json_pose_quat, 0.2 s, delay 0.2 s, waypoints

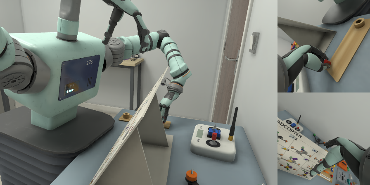R 358 -112 357, -9 0 -100, 100 0 -9, 81, tips 13 -10 103, 18 89 104, 3 90 105. L 369 211 36, 0 0 -100, 14 99 0, 7, tips 12 -30 104, 20 -51 105, 5 -48 105. Base. Camera 592 -529 402, -40 86 -32, 90 43 4
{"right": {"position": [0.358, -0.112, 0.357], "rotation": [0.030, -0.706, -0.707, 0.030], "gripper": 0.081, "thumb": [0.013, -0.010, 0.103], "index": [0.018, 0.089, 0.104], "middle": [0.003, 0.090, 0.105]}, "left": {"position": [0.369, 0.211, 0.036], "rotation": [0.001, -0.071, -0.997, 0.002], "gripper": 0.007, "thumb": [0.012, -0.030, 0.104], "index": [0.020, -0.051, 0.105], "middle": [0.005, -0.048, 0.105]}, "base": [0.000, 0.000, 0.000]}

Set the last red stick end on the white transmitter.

{"right": {"rotation": [0.028, -0.706, -0.707, 0.030]}, "left": {"position": [0.403, 0.213, 0.104], "rotation": [0.003, 0.051, -0.999, -0.009], "gripper": 0.000, "thumb": [0.013, -0.037, 0.102], "index": [0.019, -0.047, 0.104], "middle": [0.005, -0.046, 0.104]}}
